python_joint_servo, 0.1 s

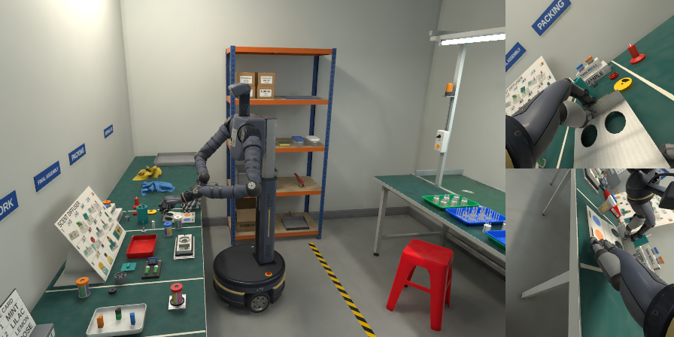R joints 44 8 -93 92 8 -53 42, 411 149 776, 21 1 -98, 54 83 12, 30, tips 55 104 74, 27 143 97, 4 153 102, -18 145 97, -39 122 87. L joints 8 42 -25 98 10 -24 37, 589 278 844, 48 -10 -87, -86 13 -49, 0, tips 16 -42 124, 26 -54 125, 9 -54 125, -10 -43 56, -22 -42 51. Torso joints 741. Base. Camera 630 2073 1620, -28 -92 -29, -96 29 2
right.servo_j([0.776, 0.141, -1.621, 1.599, 0.143, -0.923, 0.734])
right.gripper.move(0.030)
right.move_thumb(0.055, 0.104, 0.074)
right.move_index(0.027, 0.143, 0.097)
right.move_middle(0.004, 0.153, 0.102)
right.move_ring(-0.018, 0.145, 0.097)
right.move_little(-0.039, 0.122, 0.087)
left.servo_j([0.135, 0.732, -0.437, 1.702, 0.171, -0.422, 0.639])
left.gripper.move(0.000)
left.move_thumb(0.016, -0.042, 0.124)
left.move_index(0.026, -0.054, 0.125)
left.move_middle(0.009, -0.054, 0.125)
left.move_ring(-0.010, -0.043, 0.056)
left.move_little(-0.022, -0.042, 0.051)
torso.move(0.741)
base.move(0.000, 0.000, 0.000)

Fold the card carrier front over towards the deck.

right.servo_j([0.805, 0.094, -1.650, 1.522, 0.267, -0.976, 0.671])
right.gripper.move(0.015)
right.move_thumb(0.056, 0.104, 0.074)
right.move_index(0.034, 0.129, 0.110)
right.move_middle(0.007, 0.132, 0.120)
right.move_ring(-0.018, 0.145, 0.098)
right.move_little(-0.040, 0.123, 0.084)
left.servo_j([0.013, 0.614, -0.301, 1.652, 0.006, -0.208, 0.639])
left.move_thumb(0.018, -0.070, 0.110)
left.move_index(0.020, -0.037, 0.118)
left.move_middle(0.005, -0.040, 0.117)
left.move_ring(-0.010, -0.043, 0.055)
torso.move(0.740)
